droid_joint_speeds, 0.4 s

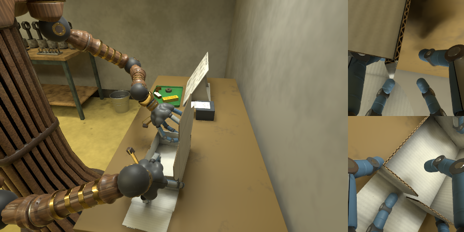R joints 48 31 -59 95 67 -98 29, 648 -128 42, -6 64 -77, 100 -1 -8, 160, tips 0 -69 180, 60 0 179, -1 111 176, -39 0 177. L joints 56 56 -106 121 12 -77 37, 706 142 74, 71 -3 -71, -58 55 -60, 76, tips 0 47 179, 45 0 178, 0 -49 179, -47 0 179. Torso joints 344. Base. Camera 831 -591 659, -18 82 -55, 98 21 -1

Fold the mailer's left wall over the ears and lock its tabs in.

[-0.01, 0.01, 0.00, -0.01, 0.00, 0.00, 0.00, 0.26, 0.000, 0.000, 0.000, 0.000, 0.000, 0.000, 0.000, 0.000, 0.000, 0.000, 0.000, 0.000, 0.01, -0.03, -0.03, -0.05, -0.03, 0.05, 0.00, 0.66, 0.000, 0.000, 0.000, 0.005, -0.002, 0.000, 0.001, 0.007, -0.001, 0.000, 0.000, 0.000, -0.001, 0.000, 0.000, 0.000]
